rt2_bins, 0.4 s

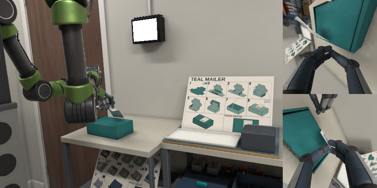R 510 43 163, 80 1 -60, 56 -36 75, 0, tips 0 -7 144, 12 4 146, -12 4 146. L 585 147 127, 6 -75 -66, 7 66 -74, 0, tips 0 5 145, 12 -3 146, -12 -3 146. Base. Camera -413 -818 418, 81 57 -16, 57 -82 -6

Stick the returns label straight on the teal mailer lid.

0 129 125 119 133 132 124 255 128 128 128 128 128 128 128 128 128 128 127 128 128 128 128 255 128 128 128 128 128 128 128 128 128 128 128 128
